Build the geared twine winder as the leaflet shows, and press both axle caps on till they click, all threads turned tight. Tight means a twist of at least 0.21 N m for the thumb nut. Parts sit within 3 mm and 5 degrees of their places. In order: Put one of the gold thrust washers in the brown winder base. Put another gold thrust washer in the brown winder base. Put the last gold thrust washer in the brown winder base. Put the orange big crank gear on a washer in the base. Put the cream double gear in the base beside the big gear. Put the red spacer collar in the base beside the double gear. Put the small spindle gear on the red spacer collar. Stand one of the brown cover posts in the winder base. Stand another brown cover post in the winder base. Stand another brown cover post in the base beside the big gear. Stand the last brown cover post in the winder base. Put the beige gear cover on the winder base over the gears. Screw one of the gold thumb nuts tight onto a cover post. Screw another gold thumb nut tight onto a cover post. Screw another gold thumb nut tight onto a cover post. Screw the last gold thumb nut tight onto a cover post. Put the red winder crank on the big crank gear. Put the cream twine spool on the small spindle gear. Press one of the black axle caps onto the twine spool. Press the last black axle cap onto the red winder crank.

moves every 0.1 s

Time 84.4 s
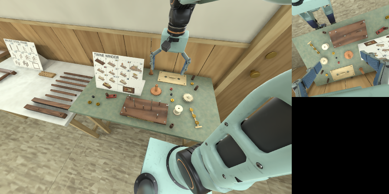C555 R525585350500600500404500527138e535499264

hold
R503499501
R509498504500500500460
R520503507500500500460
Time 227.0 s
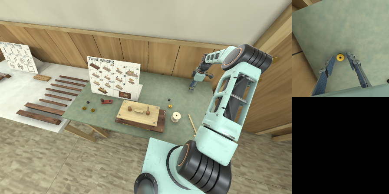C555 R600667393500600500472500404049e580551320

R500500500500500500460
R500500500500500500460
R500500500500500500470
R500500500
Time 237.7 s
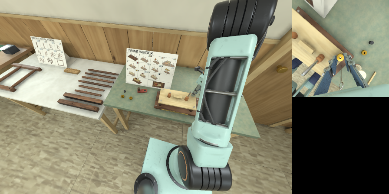C555 R590646361498600501579501561026e545522310

R500501501499558500500
R500501501499557500500
R500501501500557499500
R500501501500557499500
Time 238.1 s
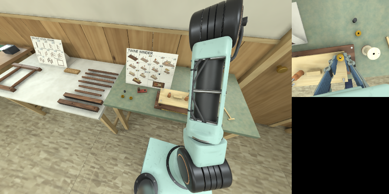C555 R590646361499600502598501480026e537525313

R500501501500555499500
R500501501500545499500
R500501501500533500500
R501501501500527500500e486512508
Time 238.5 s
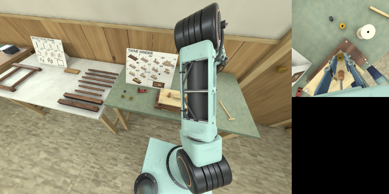C555 R590646361500600502567501426026e530528316

R501502500499526500500e467531519
R500501501500518499500e464537521
hold
R500501501500501499500
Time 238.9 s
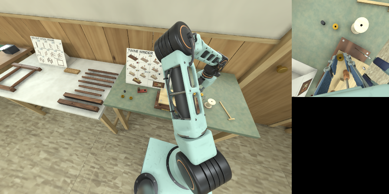C555 R590646361501600502550501413026e519539322

hold
R501501501500500500510
R501501501500498500500
R501501501500494500500
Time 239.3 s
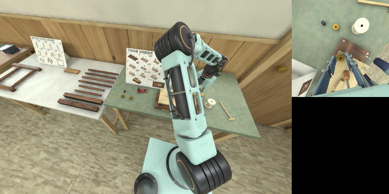C555 R590646361501600502551501414036e519539322

R500500500500480500500e504497499
R500500500500460500500
R500500500499448500500
R500500500499444500500
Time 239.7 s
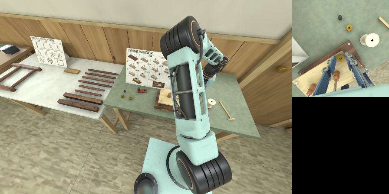C555 R590646361500600501591501459036e523535321

R500500500500444500500
R500500500500444501500
R500499499500445501500e516489493
R500499500500444500500
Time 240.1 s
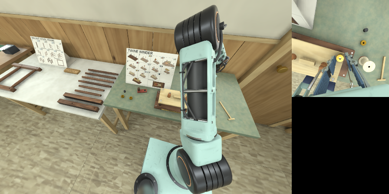C555 R590646361498600501591501542036e531529317

R499500499500445500500
R499500500500445500500
R500500500500444500500
R500500500500444501500
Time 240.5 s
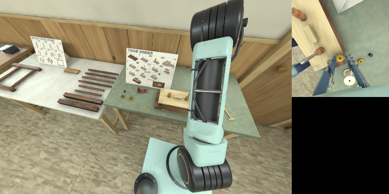C555 R590646361499600499529501596036e538525314

R500500500500444501500
R500500500500444500500
R500499500500445500500e512494493
R500500499500444500500
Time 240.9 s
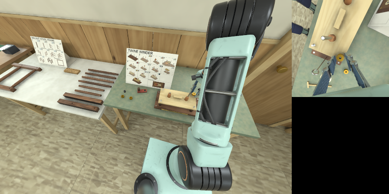C555 R590646361500600498447501585036e545522310

R501500500500445500500
R501500500500445501500
R500500500500444501500
R500500500500444500500
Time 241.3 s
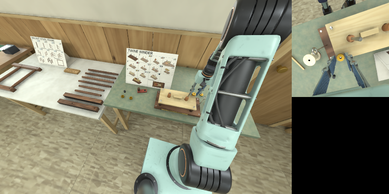C555 R590646361500600499401501516036e552520307

R500499500500445500500
R500500500500445500500
R501500500500444500500e512498493
R500500500500445500500
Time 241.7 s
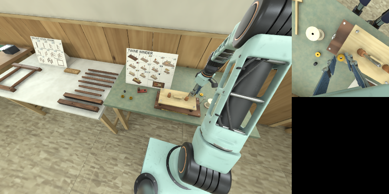C555 R590646361502600500422501437036e557518303

R499500500500445500500
R500500500500444501500
R500500500500443501500
R500500500500445500500
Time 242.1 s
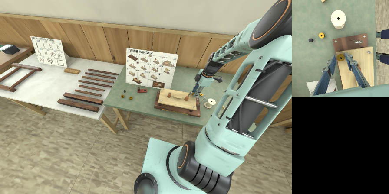C555 R590646361501600501497501400036e565518299

R500500500500445500500
R500500501500444500478
R500500501500459500500
R500500500500481500500
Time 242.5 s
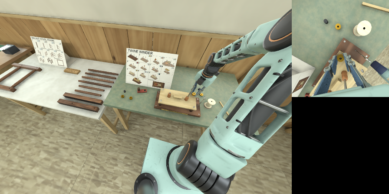C555 R590646361501600501561501421026e571519296

hold
hold
R499500501500504500500
R500500500500524500500e490498505
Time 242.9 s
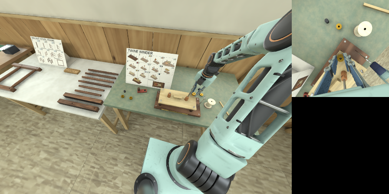C555 R590646361501600501557501418025e571519296

R500500500500545500500
R499500500500555500500
R499500501500557500500
R499500501500557500500
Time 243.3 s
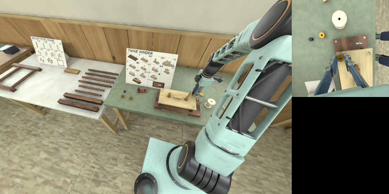C555 R590646361501600500478500402025e565518300

R499500501500557499500
R499500501500556499500
R500500502500557500500
R500500502501557500500e482503510
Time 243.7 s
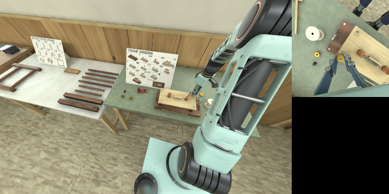C555 R590647361501600499412500452025e558519303

R500500502501557499500
R500500502500557499500
R500500502500557499500
R501500502500556499500
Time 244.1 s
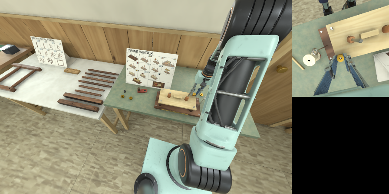C555 R590647361499600498406500535025e551520307

R501500502500557499500
R501500502500557499500
R501500502500556499500
R502500502500556499500
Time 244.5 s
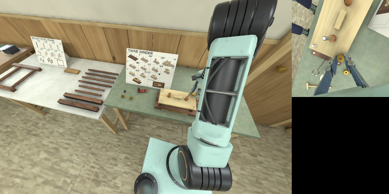C555 R589647361498600499465500594025e546522310

R502500502500556499500
R502500501499557499500e480509510
R502500501499558499500
R502500501499558499500
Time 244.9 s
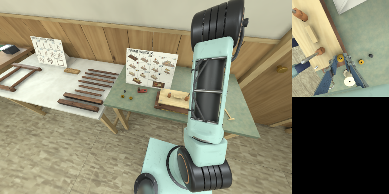C555 R590647361497600500549501587025e538525314

R502500501499557499500
R502500500499556499500
R501500500499557499500
R501500500500557499500
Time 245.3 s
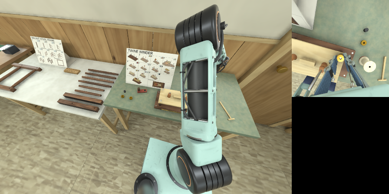C555 R590647361498600502598501521025e531529317

R501500500500557499500e480515509
R501500500499556500500
R501500500499556500500
R500500500500557499500
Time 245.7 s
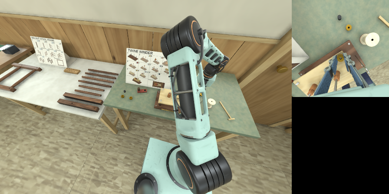C555 R590647361500600502580501440025e524535321

R500500500500552499500
R500500500500533500500
R500500500500512500500
hold
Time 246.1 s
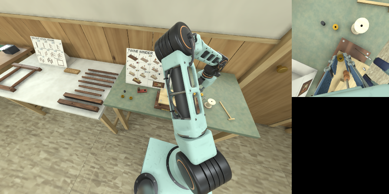C555 R590647361501600502549501413025e520539323

hold
R500500501500496500512e499502501
R499500501500490500500
R499500500500471500500
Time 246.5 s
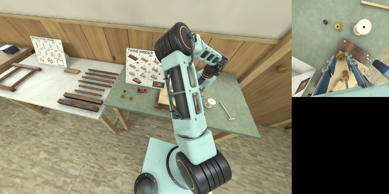C555 R590647361501600502560501420037e520539323

R500500499499452500500
R501499499500444500500
R500500500500442500500
R500500500500441500500e516487493
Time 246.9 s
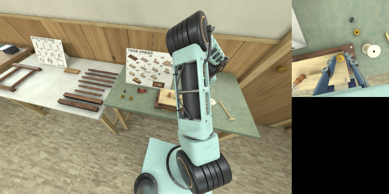C555 R590647361499600502600501493037e527532319

R500500500500442500500
R499500500500442500500
R500499500500441500500
R500499500500442500500
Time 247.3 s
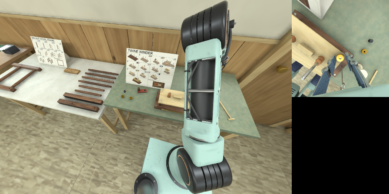C555 R590647361499600500569500573037e534527316

R500500500500442501500
R500500500500442501500e515493494
R500500499500442500500
R500500499500442500500
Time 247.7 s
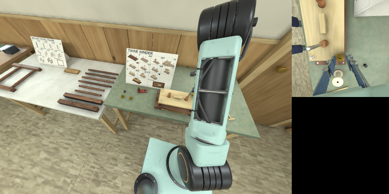C555 R590647361499600499487501599037e541524312

R501500500500442500500
R500499500500442500500
R500500500500441500500
R500500500500442500500
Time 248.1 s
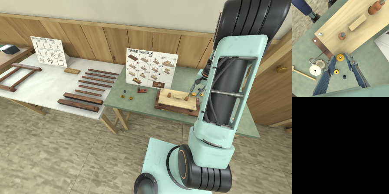C555 R590647361500600499415501552037e548521309

R500500500500442500500
R500499500500442500500
R500499500499442501500
R501500500499442500500e513498493
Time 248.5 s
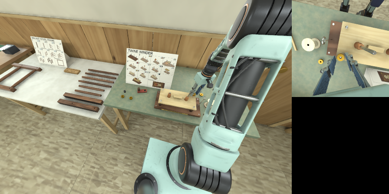C555 R590646361501600498405501468037e555519305

R501501500500443500500
R499500500500441501500
R500500500500442501500
R500500500500442500500
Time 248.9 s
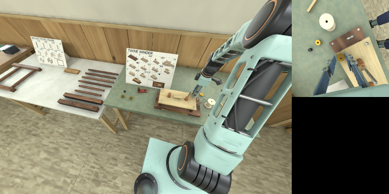C555 R590646361502600500466500406037e562518301

R500500500500442500500
R500500501500443501500
R500500500500446501478e514501493
R500500500500466500500
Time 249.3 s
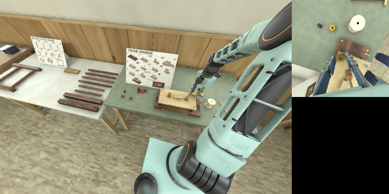C555 R590646361501600501545501411035e569518298

R500500500500486500500
R500500500
hold
hold
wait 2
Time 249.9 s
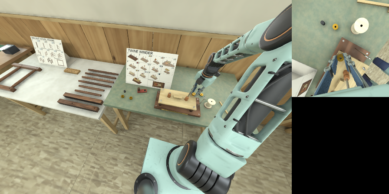C555 R590646361501600501550500413025e569519297

R500500501501525500500
R500500501501550500500
R500500501500559499500
R500500501500560499500
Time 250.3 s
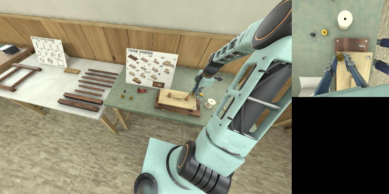C555 R590646361501600500494500400025e565518300

R500500501500560499500
R500500501500559500500
R500500501500560499500
R500500501500559499500e481503510
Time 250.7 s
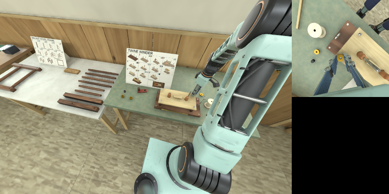C555 R590646361501600499418500443025e558519303

R500500501500559499500
R500500502500558499500
R501500502500560499500
R501500502501560499500
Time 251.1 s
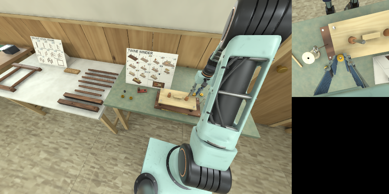C555 R590646361500600498404500528025e551520307

R501500501501560499500
R501500501500560499500e481506510
R501500501500560499500
R501500501500559499500
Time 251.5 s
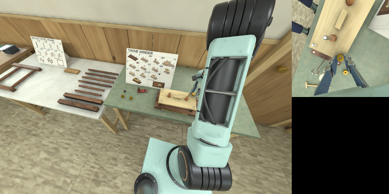C555 R590647361498600499463500593025e544522311

R501500501499559499500
R501500501499559499500
R501500501500559499500
R501500501500559499500
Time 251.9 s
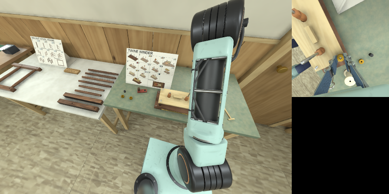C555 R590647361498600500550501587025e537525314

R501500501500559499500e479512510
R501500500500559499500
R501500500499559500500
R501500500499559500500
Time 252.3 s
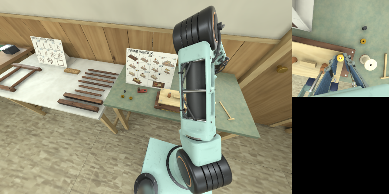C555 R590647361498600502599501514025e529530318

R501500500500558499500
R501500500500559499500e480517509
R501500500500559499500
R500500500500555500500
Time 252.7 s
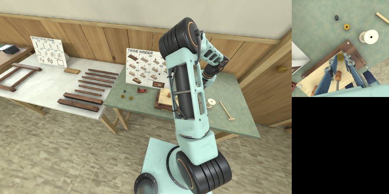C555 R590647361500600502574501432025e522537322

R500500501500534500500
R500500501499512500500
hold
hold
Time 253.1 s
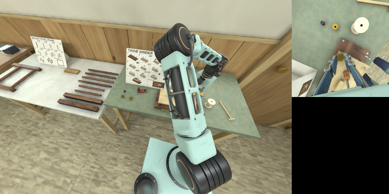C555 R590647361500600501549501413025e519540323

R500500501500496500512
R500500501500490500500
R500500500500471500500
R500501499500452500500e511487494
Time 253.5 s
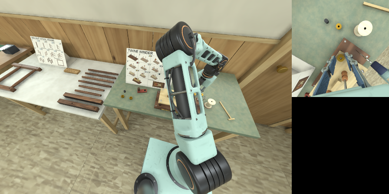C555 R590647361500600501566501425037e521538322

R500500499500444500500
R499500500500442500500
R500500500500442500500
R500500500500442500500
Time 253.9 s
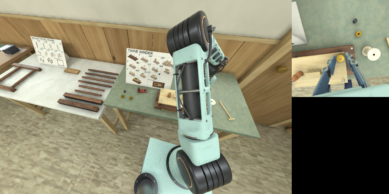C555 R590647361499600501600501502037e528531319

R500499500500442500500e516489492
R500499500500443500500
R499500499500444501500
R500500500500443501500
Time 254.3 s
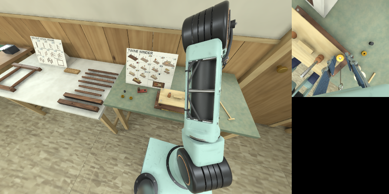C555 R590647361498600500563501578037e536527315

R500500500500443500500
R500500500500443500500
R500499499500442500500e514494493
R501500500500442500500
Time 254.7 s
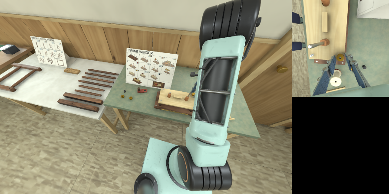C555 R590647361499600499480501598037e542523312

R500500500500443501500
R500500500500443501500
R501499500500442500500
R500500500500444500500
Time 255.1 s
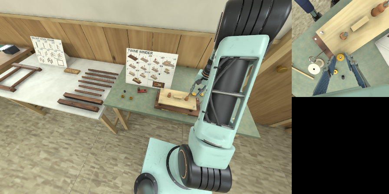C555 R590646361500600498412501547037e549521308

R500500500500443500500
R500500500500442500500
R500500500500443500500e512497493
R500500500500442501500
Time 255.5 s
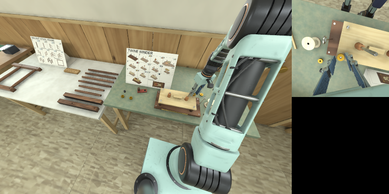C555 R590647361502600499407501464037e556519305

R500500500500442501500
R501500500500443500500
R500500500500443500500
R499500500500443500500
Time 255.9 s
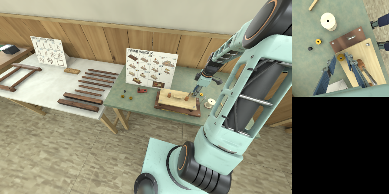C555 R590646361502600500469501405037e563518301

R500500500500444500500
R500500500500443500500
R500500500500442501500e516501493
R500500500500442501500
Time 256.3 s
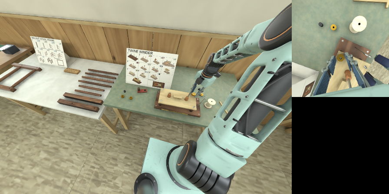C555 R590647361501600501553501415037e570519297

R500500500500442500500
R500500500500446500478e531509487
R499500500500466500500e530509487
R501499501500488500500
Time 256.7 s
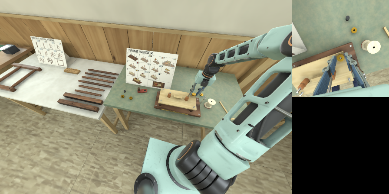C555 R590646361500600501596500472029e580521292

R499500500
hold
hold
R500500500
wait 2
